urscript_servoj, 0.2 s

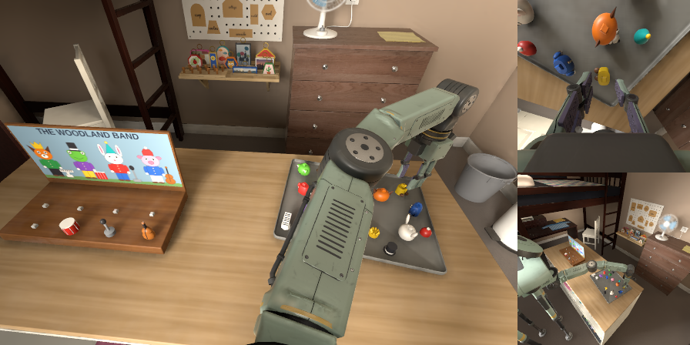R joints 14 100 100 40 76 91 12, 807 -385 858, 0 0 -100, 90 43 0, 39. Torso joints 618. Base. Head 5 42. Camera 239 7 1354, 74 6 -67, 9 -100 0
servoj([0.2418, 1.7380, 1.7521, 0.6957, 1.3237, 1.5887, 0.2068])
rq_move(173)
set_torso([0.618])
set_base([0.000, 0.000, 0.0000])
set_head([0.0860, 0.7328])

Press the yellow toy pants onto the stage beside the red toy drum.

servoj([0.2320, 1.7118, 1.7601, 0.7164, 1.3348, 1.5580, 0.1988])
set_base([0.000, 0.000, 0.0001])
set_head([0.0872, 0.7329])
